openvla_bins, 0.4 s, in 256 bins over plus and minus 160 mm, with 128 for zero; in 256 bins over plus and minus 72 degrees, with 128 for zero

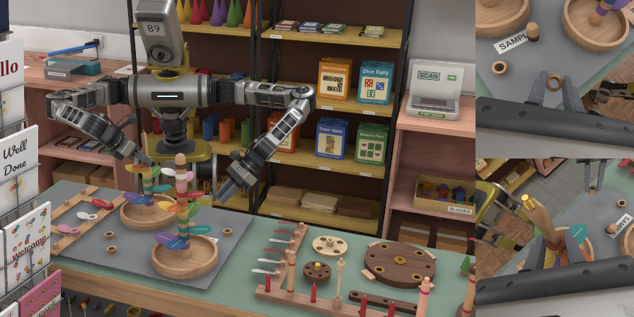R -289 1 1710, 59 45 67, 58 35 -74, 30. L -52 125 1767, -66 75 3, -39 -38 84, 26. Base. Camera 1800, 0 -91 -42

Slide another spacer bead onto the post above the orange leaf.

128 130 129 128 128 128 126 102 87 111 128 125 127 0 128 128 128
